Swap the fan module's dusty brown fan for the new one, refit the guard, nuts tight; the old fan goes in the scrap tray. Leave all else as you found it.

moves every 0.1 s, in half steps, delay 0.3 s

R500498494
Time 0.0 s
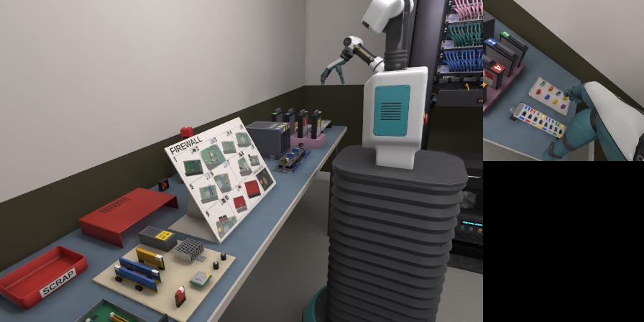C520 R628539677500600500415500552096t515488623i521606624m504606625r487607622l472604602e676531603

hold
Ri501500500r500489501l500498501
Ri502500500m501500500r500458494l502476507
Rm502500500r502437467l506446496
Rm502500500r503449447l507439468
Ri501500500r502476456l505461455
Rr501496479l501489465
Rl500501483
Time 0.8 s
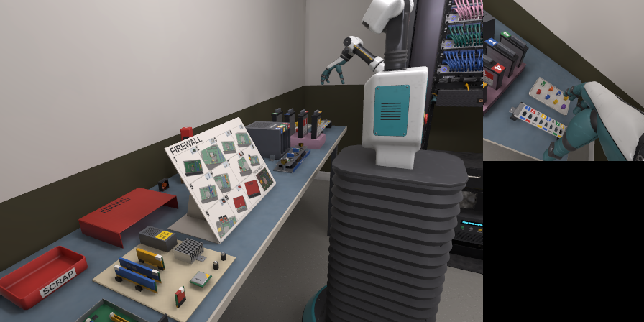C520 R628539677500600500415500552096t515488623i523605624m505606625r488551603l476563606e676531603

Rr500500498
R501492496r500501496l501500497
R501476496e485504508
R501460496r500500498e474494511
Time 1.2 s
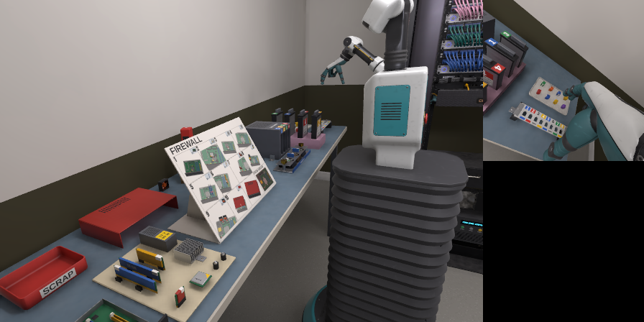C520 R628539677500600500415500552096t515488623i524605624m506606625r490539570l478539562e676531603

R498444496r500500499e461486516
R498444496e453482517
R497442497e455474514
R497450497e476464506
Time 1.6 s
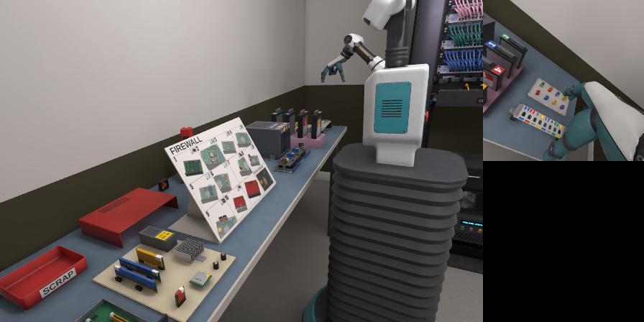C520 R628533677500600500415500552096t515488623i524605624m506606625r490540567l479539560e672530605

R497464497e507456495
R498480496e517466493
hold
hold
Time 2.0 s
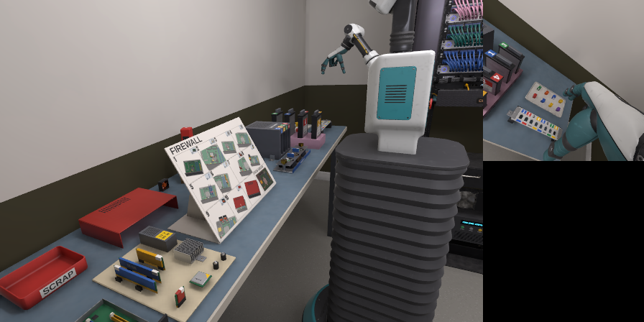C520 R628523677500600500415500552096t515488623i524605624m506606625r490540566l479539560e667523606

hold
R498496496
hold
R495498493500498500500
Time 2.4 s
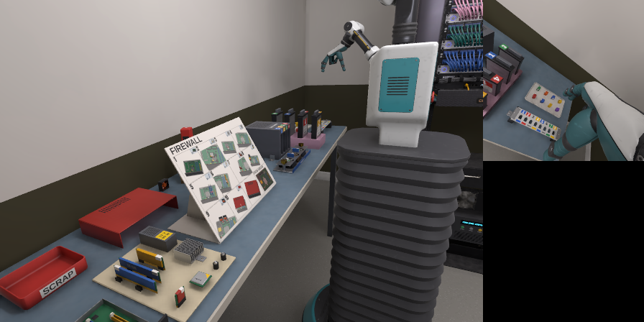C520 R628522677500600500415500552096t515488623i524605624m506606625r490540566l479539560e669521606

R482500484500494500500
R462504471500488500500
R438510452500478500500
R419516435501470501500
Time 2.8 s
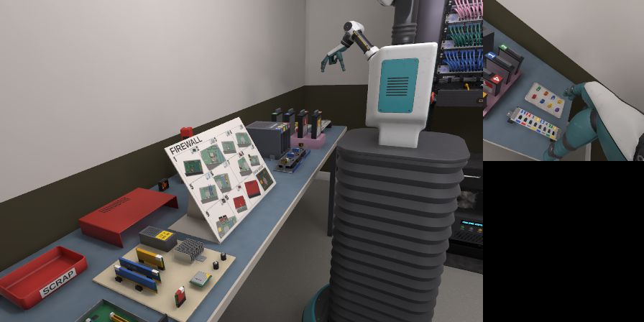C520 R627522677500600500414500551096t515488623i524605624m506606625r490540566l479539560e668521606

R408520420501464501500
R406520408500462500500
R407522400499460501500
R412524397499458501500
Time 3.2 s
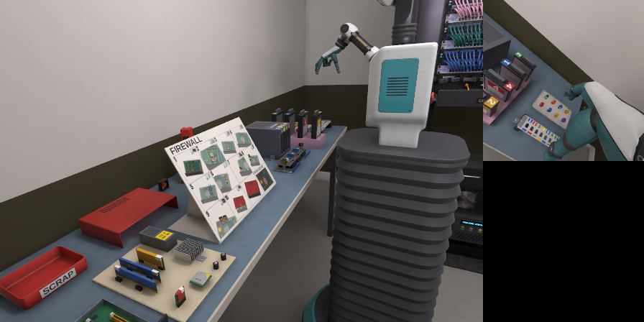C520 R614525667500600500407500536096t515488623i524605624m506606625r490540566l479539560e675518604

R419524395500458500500
R423524391500458500500
R430524386499458501500
R437524382499458501500
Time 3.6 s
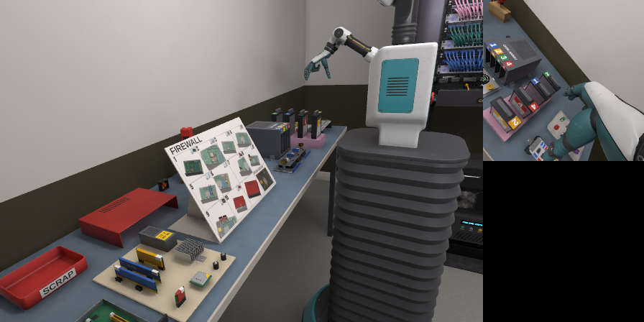C520 R596530647501600500400501508096t515488623i524605624m506606625r490540566l479539560e672522604

R445524378499458501500
R451524378500460500500
R458526379500460500500
R468526391500466500500
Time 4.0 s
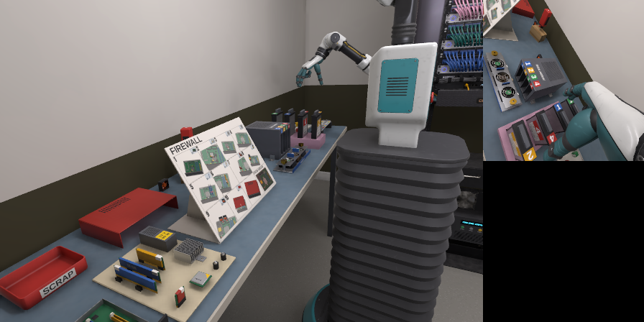C520 R582536624500600501402500479096t515488623i524605624m506606625r490540566l479539560e665532606

R480522412497474500500
R489518434497480500500
R495512458500488500500
R497508476500494500500
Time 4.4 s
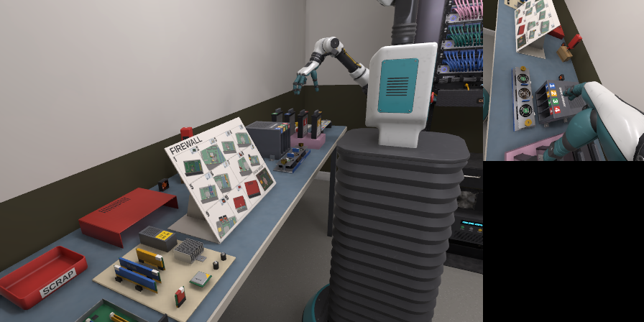C520 R574542601500600501411501454096t515488623i524605624m506606625r490540566l479539560e655543605

hold
hold
hold
hold
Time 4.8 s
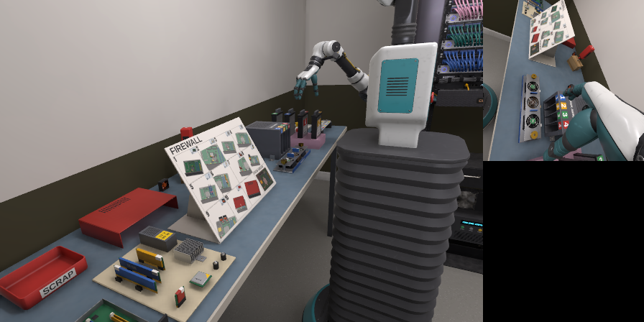C520 R574545594500600500415500448096t515488623i524605624m506606625r490540566l479539560e654546604

hold
R498496496
R497494495
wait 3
B497501502
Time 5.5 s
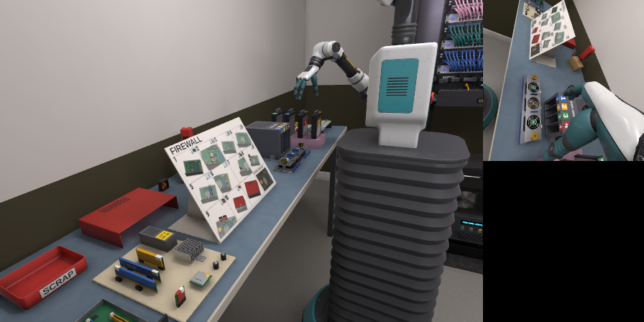C520 R573544594500600500415500448096t515488623i524605624m506606625r490540566l479539560e653546604

B489504509
B478508519
B466512529
B456515536
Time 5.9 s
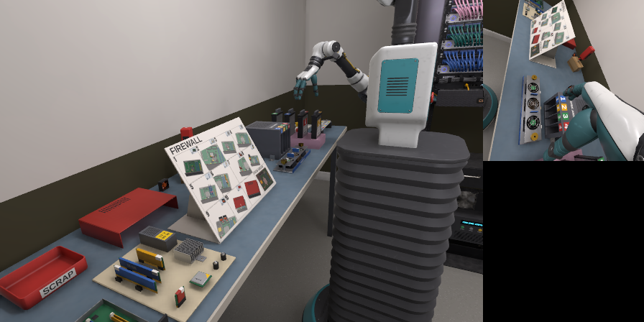C520 R573545593500600500415500447096t515488623i524605624m506606625r490540566l479539560e653546603

B447518543
B442519548
B438520551
B437520553
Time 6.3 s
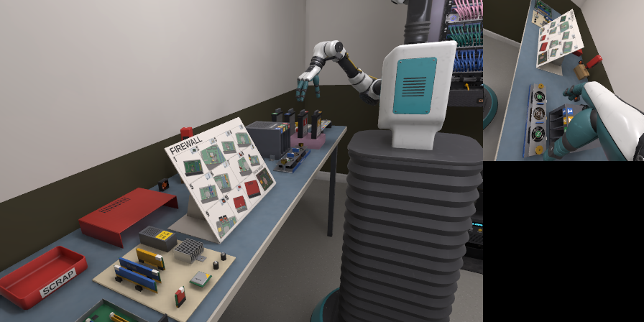C520 R574544575500600500420500440096t515488623i524605624m506606625r490540566l479539560e654545592

B439519551
B444518548
B451516541
B459514535
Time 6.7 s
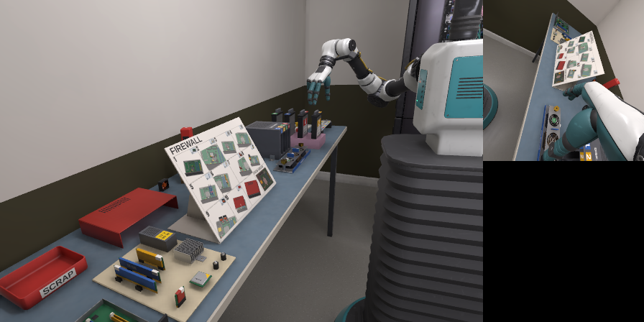C520 R580544547500600500430500428096t515488623i524605624m506606625r490540566l479539560e656546575

B468511527
B479507517
B492503506
hold
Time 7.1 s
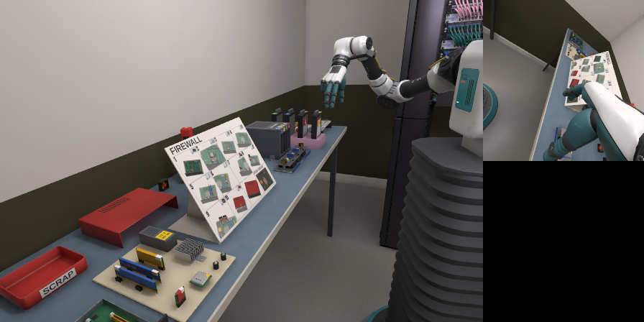C520 R588544526500600500439500421096t515488623i524605624m506606625r490540566l479539560e659546564

hold
hold
hold
hold
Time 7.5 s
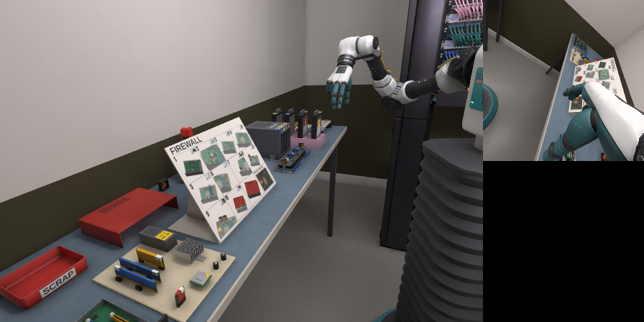C520 R589545523500600500441500419096t515488623i524605624m506606625r490540566l479539560e659547562

hold
hold
hold
hold
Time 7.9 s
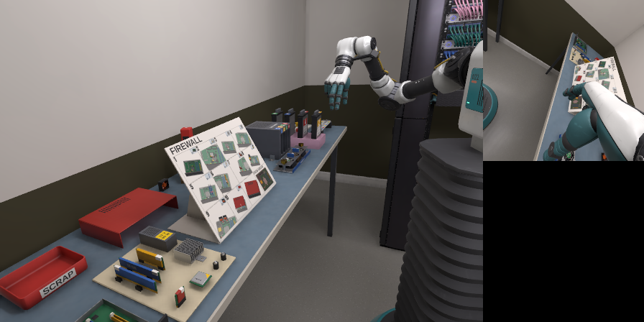C520 R589544523500600500441500419096t515488623i524605624m506606625r490540566l479539560e659546563

R489510509501498501500t500504501i500495501m500498500
R480526522t500516504i500489503m500491501r500500498l500500498
R467550543502496504500t500505501i500495501m500497500r500500499l500500499
R455566559503494505500t500499500i500502500m500499500
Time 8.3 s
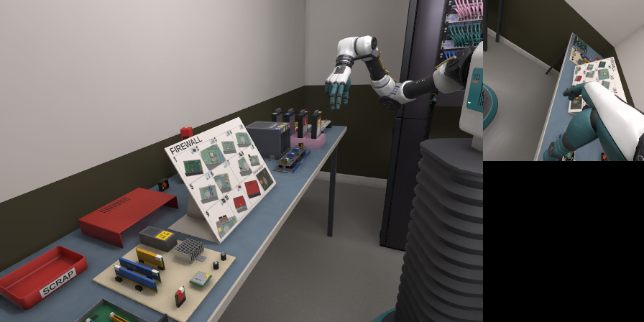C520 R589545523500600500441500419096t515488623i524605624m506606625r490540566l479539560e659547562

R446582572505492507500r500500501l500500501
R442588577505492507500
R441590581506492508500
R442588580506492508500
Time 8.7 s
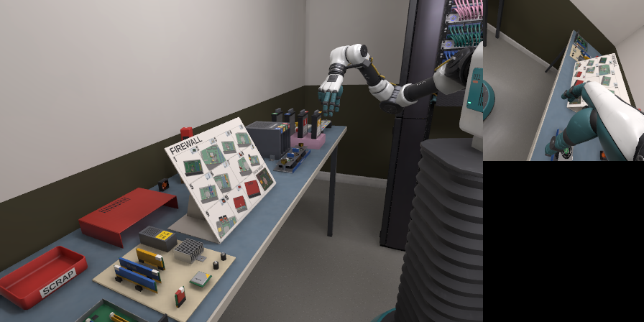C520 R582556533497600501444499417093t515494625i524601626m506602626r490540565l479539559e658554559

R441586578506492508500
R441586578506494508500
R443584578506494508500
R447578574506494508500
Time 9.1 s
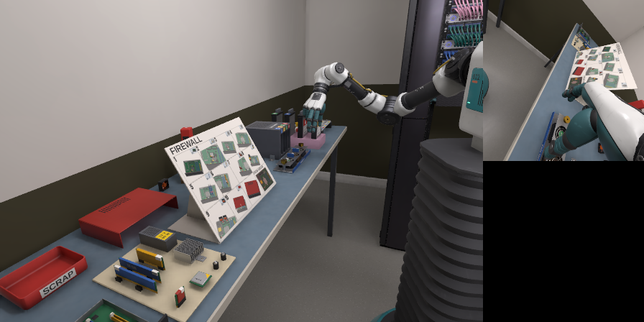C520 R569575550492600504448499414095t515492624i524602625m506602626r490540566l479539560e650562551

R457564560506494508500
R466550544506494505500
R476530530
R485514516503498503500
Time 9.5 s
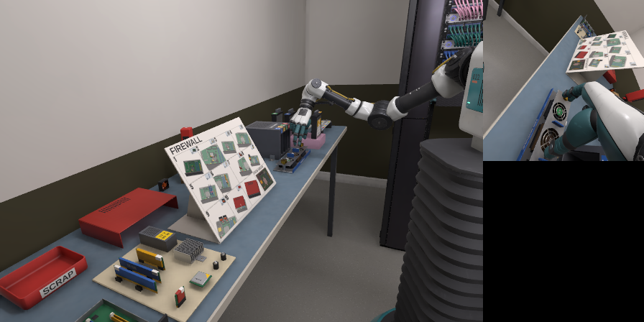C520 R558593566487599506452499412095t515492624i524602625m506602626r490540566l479539560e636561544

R496502507
R500498500
hold
hold
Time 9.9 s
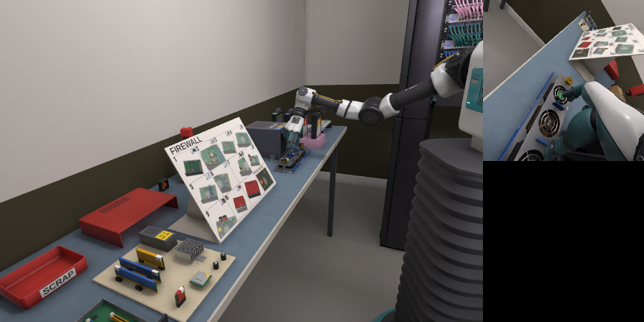C520 R553600572485599507455500411095t515492624i524602625m506602626r490540566l479539560e630557542

hold
hold
hold
R505494497
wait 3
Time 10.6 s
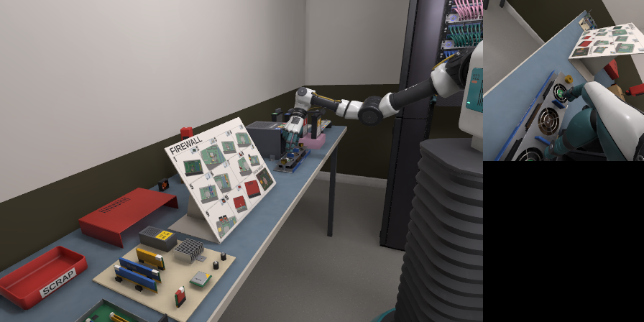C520 R553600572485599508455500411095t515492624i524602625m506602626r490540566l479539560e630557542

R503512497
R503526497501500501500t500506500i500496500m500495500
R503530497t500511500i500490500m500489500
R503522497i500490500
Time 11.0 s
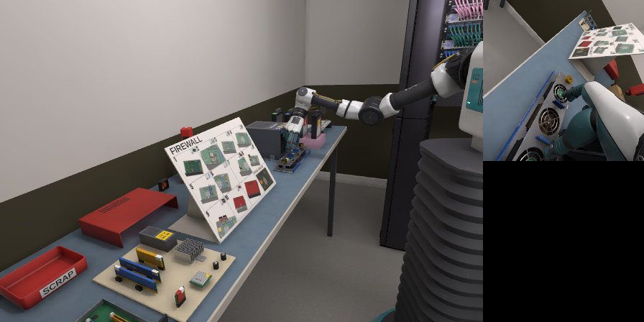C520 R553600572485599508455500411095t515492624i524602625m506602626r490540566l479539560e630557542

R503510497t500507501i500498500m500497500r500500499l500500499
Rt501521502i499493502m500493500r500500497l500500497
Rt502535499i499486502m500486499l501500497
Rt502537498i499483502m500484499r500500497
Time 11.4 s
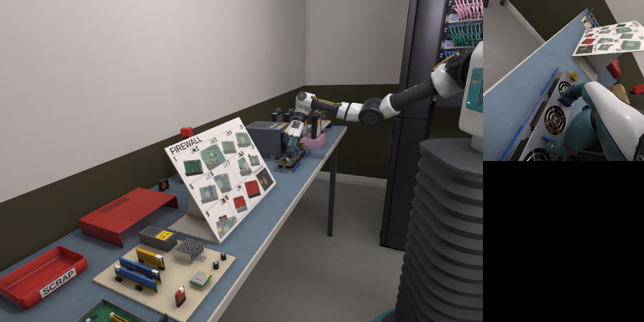C520 R553605572484598508455500411081t515499624i524594625m506594625r490540566l479539560e630558541

Rt502536496i499482500m500482498r500500497l501501498
Rl501501498
Rr500500497l500500498
R507498490r500500497l500500498
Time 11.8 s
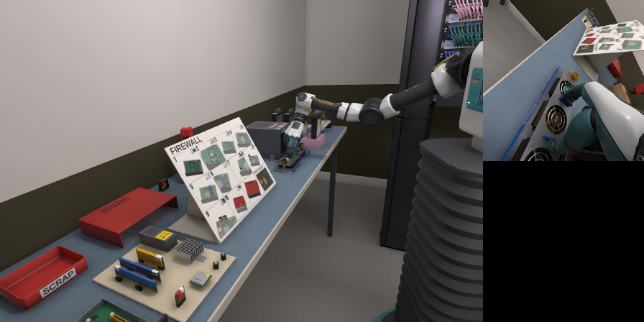C520 R553606573484598508455500411078t515502625i524595626m506595625r490540562l479539556e630558541

R513498479
R519498466t503537497r500501497l500501498
R525498458
R526498456
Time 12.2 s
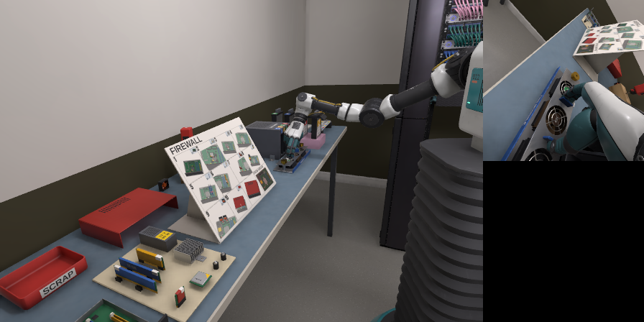C520 R554606572484598509454500411078t513501625i523594626m505594625r490540559l479540554e632560542

R522498466t506538497i500484501r500501499l500501499
R516498476
hold
R505498491t506538497m500484499r499501499l500500499
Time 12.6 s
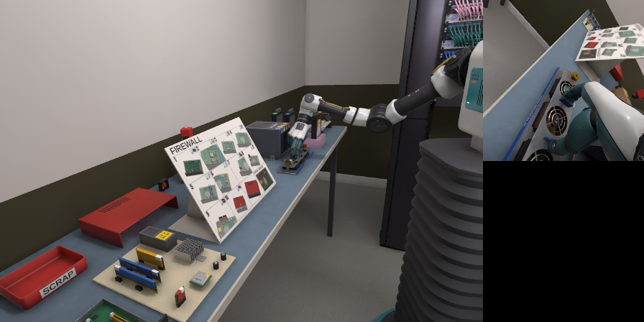C520 R558606566484598508454500411078t513501625i523593626m505594625r490541557l478541552e640566542

hold
R504498493
hold
hold
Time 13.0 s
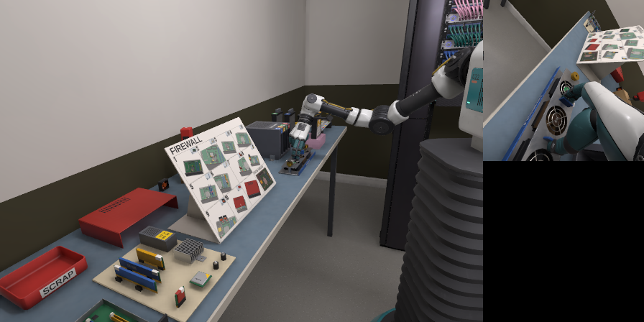C520 R558606565484598508454500411078t514501625i523594626m506594625r490542556l478542551e641567542

hold
hold
hold
hold
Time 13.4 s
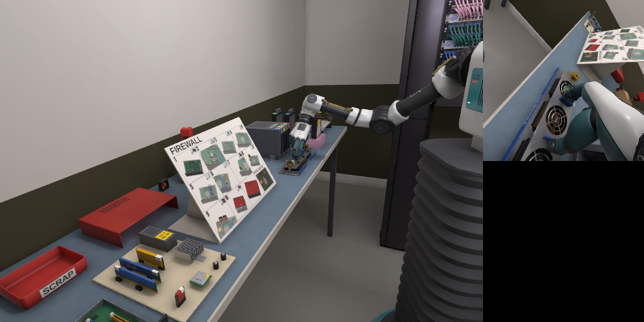C520 R559606564484598508455500411078t514501625i523594626m506594625r490542556l478542551e641567542

Rt504528499i499487501m500487499r500501500
Rt501509501i500496501m500496500
Rt500499500i500501500m500501500r500499500
Rt500497500i500503500m500503500r500499500
Rt500496500i500505500m500505500
Rt500494500i500507500m500507500r500500503l500499504
Ri500506499m500505500r500499504l500499503
Ri500504499r500499507l501498506
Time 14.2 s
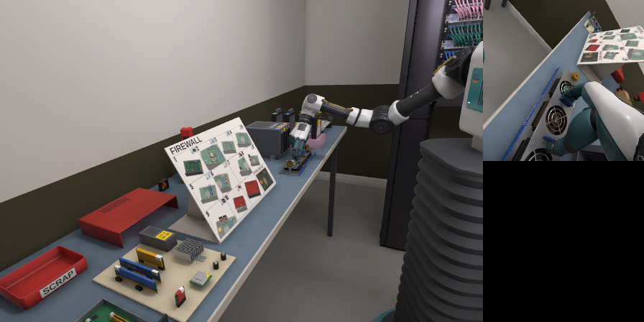C520 R559606564484598508455500411084t515498625i523597626m506597625r490542556l478541551e641567542

Ri500499500l501500503
R503494497r500500502l500500503
R503490497r500500502l500500502
R501474499r500500502
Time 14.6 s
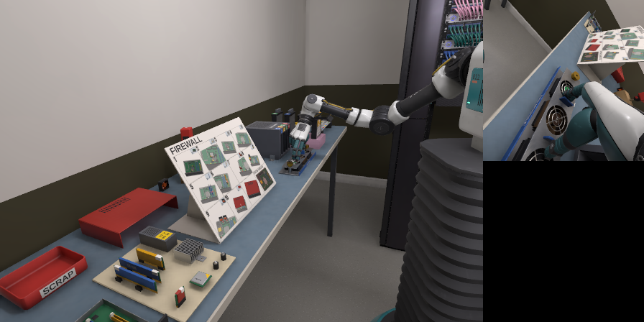C520 R559606564484598508455500411095t514492624i523604625m506602625r490540562l478540556e641567542

R501460499500504500500
R504456504499520501500r500500502l501500501
R508464509497540503500t500505500i500494500m501494500l501499501
R512474516496562504500t500511500i500488500m501488500
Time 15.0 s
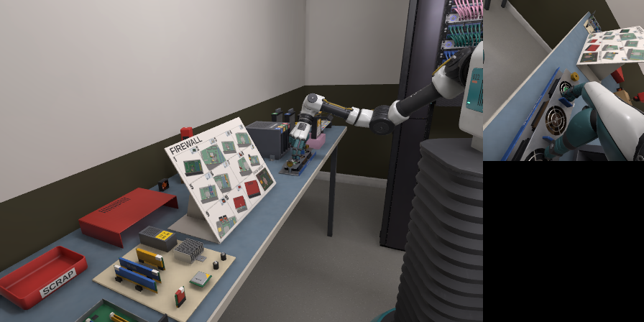C520 R558603564484598508454500411094t515492624i523602625m506602625r490540565l478540558e641566543

R515480519493578505500t500511500i500489500m500488500l500500501
R514484520493586505500t500510500i500489500m500488500
R511484521493588505500t500511500i500489500m500488500
R511488521495588506500t500511500i500489500m500488500
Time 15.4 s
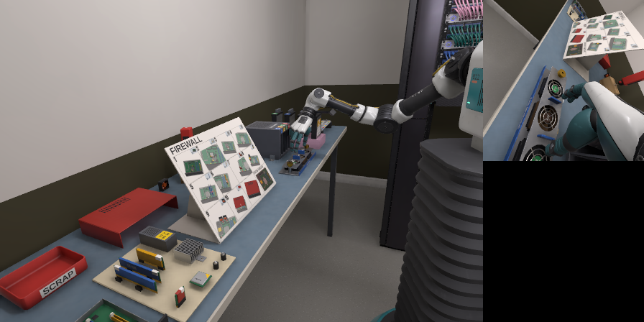C520 R560597567486598511428497430078t515500625i523592626m507594625r490540566l479539559e655568548

R513490522495588506500t500510500i500489500m500488500
R513492522495586506500t500509500i500495500m500495500
R511492523493586505500t500502500i500495500m500495500
R511494523493588505500t500503500m500498500
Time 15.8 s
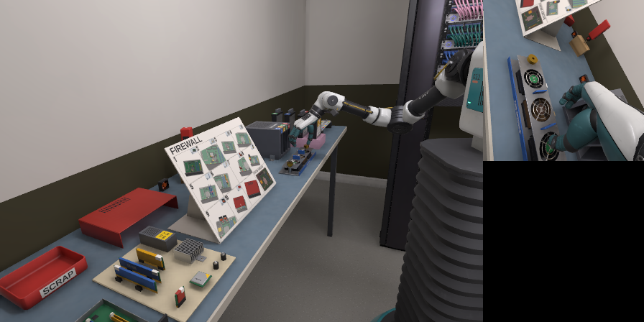C520 R563595572490598514401492485051t515513625i523579626m506579625r490540566l479539560e665572548

R511494523493588505500t501503499i500497499m500497499
R511496523495588503500t501514497i500493498m500493498r500500498l500500498
R511496523495588503500t500504500i500498500m500498500r500500499l500500499
R511496523495588503500t500498501i500502501m500502501r500500501l501500500
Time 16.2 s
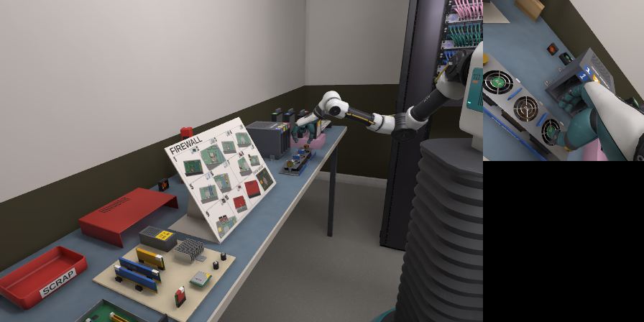C520 R565594577494599514411489544040t515518625i523573626m506573625r490540566l479539560e660579539

R514498523493588502500r500500501
R514500523492588503500l500500501
R514500523492590503500t500499500
R513500522493588502500
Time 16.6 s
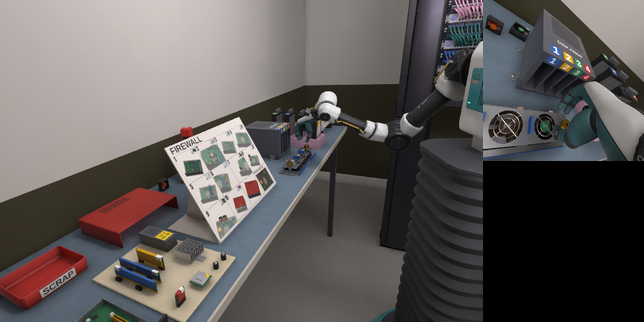C520 R568593583499599511453489588034t515523624i523572625m506572625r490540566l479539559e647581530

R513502522495588503500
R514506523495588503500
R514508523495584503500
R512510519495572503500
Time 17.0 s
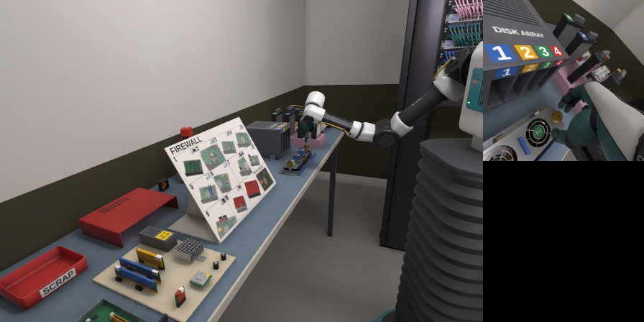C520 R570594588501600506514494599037t515521625i523573626m506573625r490540566l478539560e632574526

R511514515495558503500
R509514508497538503500
R506512503499522501500
R504506498
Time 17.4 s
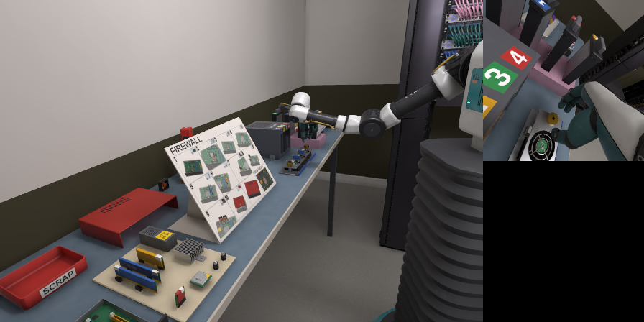C520 R572597593501600501564499577037t515521625i523573626m506573625r490540566l478539560e621562528

hold
hold
hold
R501510496
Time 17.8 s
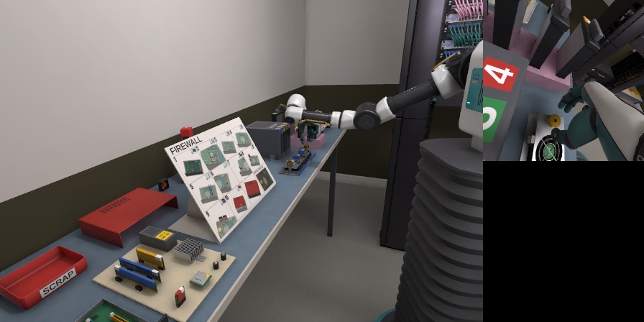C520 R573599594500600500574500567037t515521625i523573626m506573625r490540566l478539560e619560528

R501524496t500506500i500494500m500495500
R501526496
R501518496t500506500i500494500m500495500
Rt500505500i500494500m500495500
R503500497t500504500m500495500
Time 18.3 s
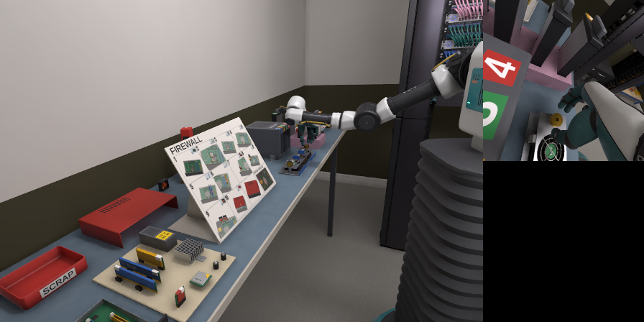C520 R573603593500600500574500567031t515524625i523570626m506571625r490540566l478539560e619560527

Rt500504499i500497499m500498499l501500499
Rt501510497i499495498m500496498r500500497l501500497
Rt501515495i499493497m500495497
Rt501515495m500494498r500500497
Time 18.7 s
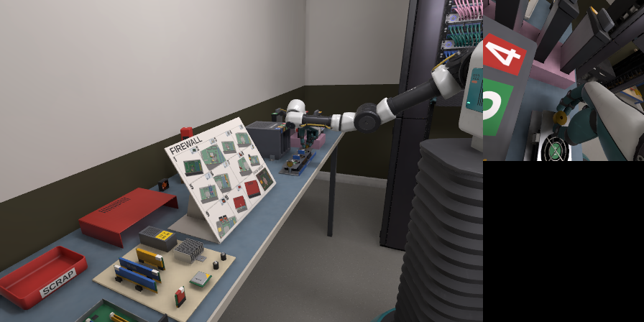C520 R573605594500600500574500567021t515529625i524565626m506566626r490540566l478539560e619560527

Ri499492497m499493497r500500497l501500498
R503496497500496500500t501512496i499493498m499494498l501500498
R503494497500488500500r500500497l500500498
R503494497501476501500m500495498r500500497l500500498
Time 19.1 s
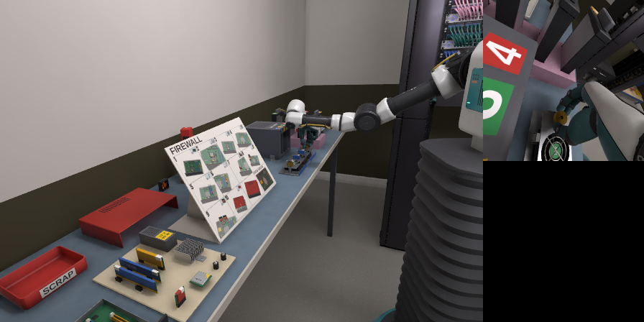C520 R573605593500600500574500567019t515531624i524565625m506565625r490540563l479539557e619560527

R503494497501462501500l500500498
R503494497500444500500t500513496i499492498m501493498r500501497l500501498
R504496498500424500500
R503496500500410500500
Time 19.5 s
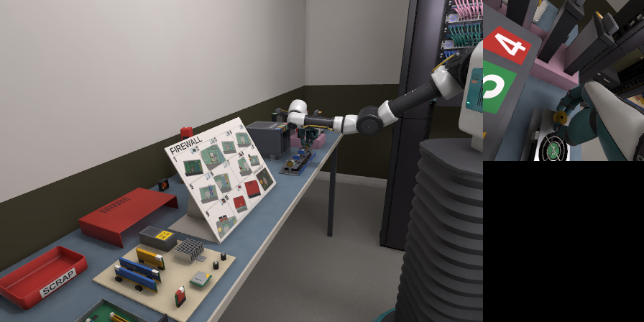C520 R573605593500600500563500578018t516531624i524565625m505565625r490540559l479539554e623566527

R504496498501394501500t499513496r500501499l500501499
R501496499501386501500t500516495i499492498
R501496499500384500500t500518494i498491498m499492497r499501499l500501499
R501496499500384500500t500520493i498490497m499491496r499501499l500501499
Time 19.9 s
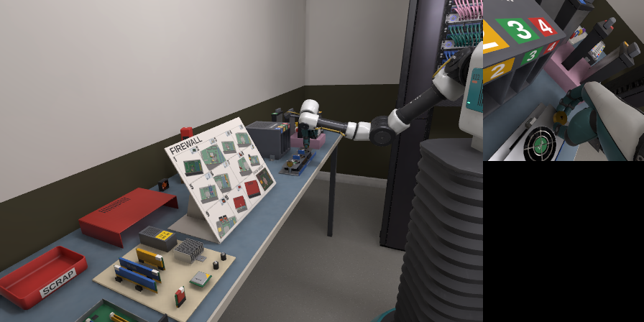C520 R573605593500600500506500600018t516531624i524564625m507565625r490541557l479541552e641577531

R501496499500382500500
R503496497499388501500r500501499
R501496499499400501500
R501496499499410501500
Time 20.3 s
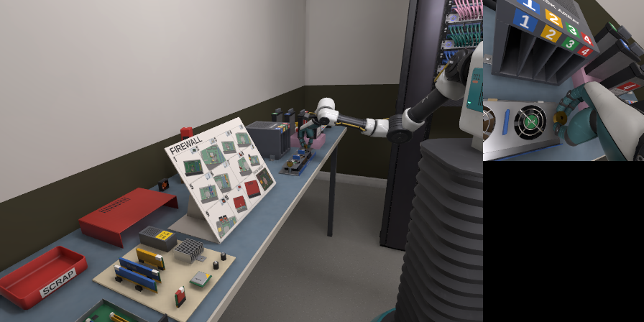C520 R573605593501600501431500572018t516531624i524563625m506564624r490542556l478542551e663575545

R501496499499416501500
R500496500500418500500t501515495i499492498m500493498
R500494500500432500500t500507498i499496499m500497499
R501494499500448500500t500499500i500501500m500501500
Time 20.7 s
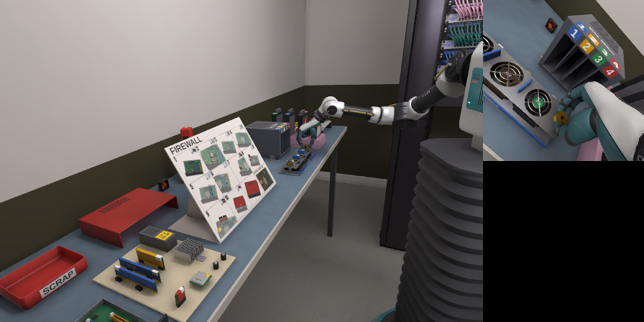C520 R573605593500600500401500514018t515531624i524563625m505565624r490543556l478542551e669564555

R501496499500470500500t499498500i500503500m500503500
R501496499500488500500t499496500i500504500m500505500
Rt499494500i500506500m500506500r500498502l500499501
Rt499494500m501503500r500498506l501498505
